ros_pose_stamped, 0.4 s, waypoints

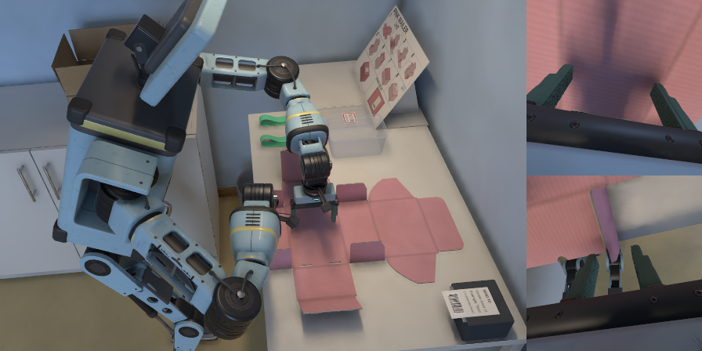R 333 -142 81, 0 1 -100, 11 -99 -1, 44. L 474 8 41, 1 -1 -100, -99 -12 -1, 103. Base. Camera 429 -1000 1172, -7 72 -69, 100 4 -5
right_pose: {position: {x: 0.3334, y: -0.1420, z: 0.0810}, orientation: {x: -0.998, y: -0.056, z: -0.001, w: 0.005}}
right_gripper: {position: 0.0442}
left_pose: {position: {x: 0.4742, y: 0.0078, z: 0.0406}, orientation: {x: 0.749, y: -0.662, z: 0.006, w: 0.002}}
left_gripper: {position: 0.1035}
base: {forward: 0.0000, left: 0.0000, turn_left: 0.000}

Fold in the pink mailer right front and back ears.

right_pose: {position: {x: 0.3352, y: -0.1442, z: 0.0490}, orientation: {x: -0.998, y: -0.060, z: -0.002, w: 0.006}}
left_pose: {position: {x: 0.4745, y: 0.0064, z: 0.0047}, orientation: {x: 0.752, y: -0.659, z: 0.006, w: 0.002}}
base: {forward: 0.0000, left: -0.0001, turn_left: 0.000}
